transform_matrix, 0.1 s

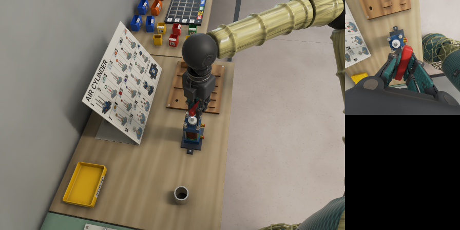R 618 -160 249, 0 1 -100, -99 16 0, 16. Base. Camera 403 276 921, 33 -46 -83, -86 -51 -7
matrix: -0.157 -0.988 0.000 0.618 -0.988 0.157 0.007 -0.160 -0.007 0.001 -1.000 0.249; gripper: 0.016
base: 0.000 0.000 0.000

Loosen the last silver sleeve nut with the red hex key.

matrix: 0.324 -0.946 -0.004 0.617 -0.946 -0.324 0.007 -0.160 -0.008 0.001 -1.000 0.248; gripper: 0.000
